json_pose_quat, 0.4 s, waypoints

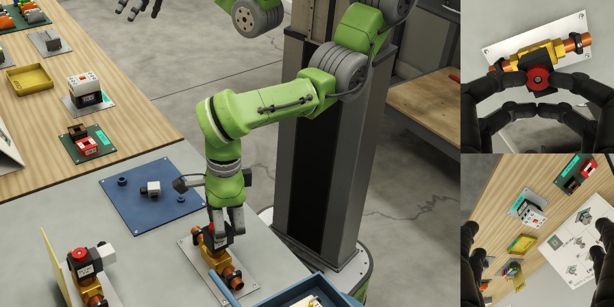R 196 -421 271, 46 -22 -86, 84 43 34, 126, tips 18 -74 147, 18 74 147, -18 74 147, -18 -74 147. L 490 168 100, 0 0 -100, -59 -81 0, 19, tips 18 18 131, 18 -17 131, -18 -7 127, -18 7 127. Base. Camera 1005 664 830, -58 -54 -61, -68 73 0
{"right": {"position": [0.196, -0.421, 0.271], "rotation": [0.261, 0.530, 0.806, 0.036], "gripper": 0.126, "thumb": [0.018, -0.074, 0.147], "index": [0.018, 0.074, 0.147], "middle": [-0.018, 0.074, 0.147], "ring": [-0.018, -0.074, 0.147]}, "left": {"position": [0.490, 0.168, 0.100], "rotation": [0.001, 0.951, -0.308, -0.001], "gripper": 0.019, "thumb": [0.018, 0.018, 0.131], "index": [0.018, -0.017, 0.131], "middle": [-0.018, -0.007, 0.127], "ring": [-0.018, 0.007, 0.127]}, "base": [0.000, 0.000, 0.000]}

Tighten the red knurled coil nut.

{"left": {"position": [0.487, 0.161, 0.100], "rotation": [0.002, 0.994, -0.105, -0.002], "gripper": 0.025, "thumb": [0.018, 0.020, 0.131], "index": [0.018, -0.020, 0.131], "middle": [-0.018, -0.010, 0.127], "ring": [-0.018, 0.011, 0.127]}}
